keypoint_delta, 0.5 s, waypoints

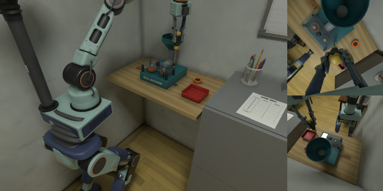R 183 327 1039, -2 100 2, 89 1 46, 32. Base. Camera 1425, -1 57 82, 100 2 0

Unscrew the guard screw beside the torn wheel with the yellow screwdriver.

R493500498507500529500500469 B500500500
